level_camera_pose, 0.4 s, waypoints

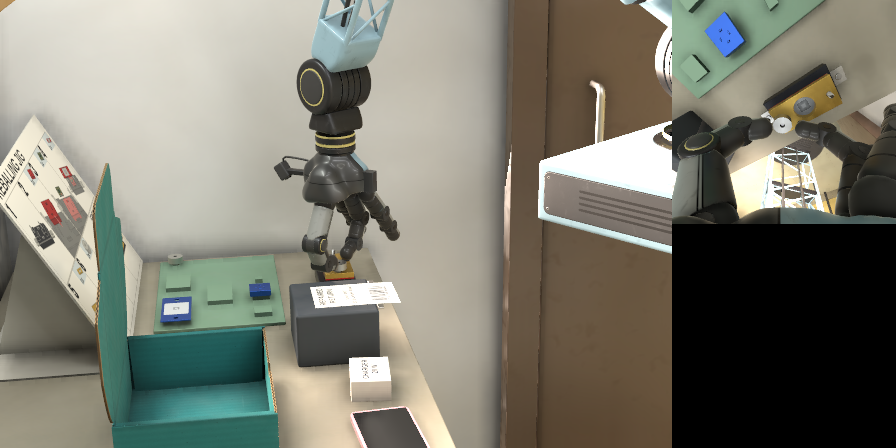R -13 589 1606, 0 100 1, 49 0 87, 27, tips 0 -27 158, 30 125 157, 0 24 160, -30 125 157. Camera 642, -1 31 95, 100 3 0
R497647652500600501549500587027t500500500i500500500m500500500r500500500

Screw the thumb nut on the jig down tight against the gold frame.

R496647652500600500468500595027
